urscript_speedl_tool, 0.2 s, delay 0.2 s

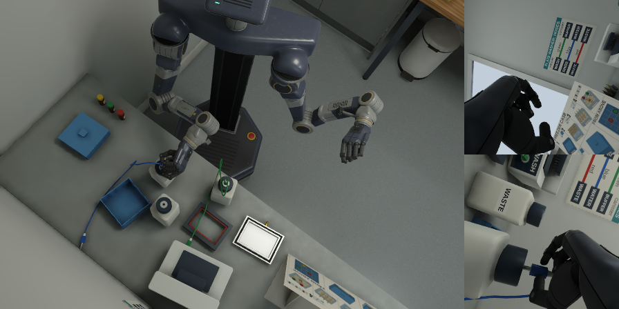R -123 1452 465, -92 35 -15, 16 -2 -99, 10, tips 17 28 106, 18 62 109, 6 45 63, -10 43 56, -22 42 51. L 530 1320 457, 0 52 -85, 67 63 39, 14, tips 17 -26 107, 18 -67 108, 6 -43 74, -10 -40 66, -21 -39 60. Base. Camera 1652, 9 94 34, 100 -10 0

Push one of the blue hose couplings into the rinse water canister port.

speedl(in_tool([-0.014, -0.003, -0.014, 0.01, 0.00, -0.04]), a=5) # right
rq_move(232) # right
set_thumb([0.000, 0.000, 0.000]) # right
set_index([0.000, 0.000, 0.000]) # right
set_middle([0.000, 0.000, 0.000]) # right
set_ring([0.000, 0.000, 0.000]) # right
set_little([0.000, 0.000, 0.000]) # right
speedl(in_tool([0.000, 0.000, 0.000, 0.00, 0.00, 0.00]), a=5) # left
rq_move(218) # left
set_thumb([0.000, 0.000, 0.000]) # left
set_index([0.000, 0.000, 0.000]) # left
set_middle([0.000, 0.000, 0.000]) # left
set_ring([0.000, 0.000, 0.000]) # left
set_little([0.000, 0.000, 0.000]) # left
set_base([0.000, 0.000, 0.00])
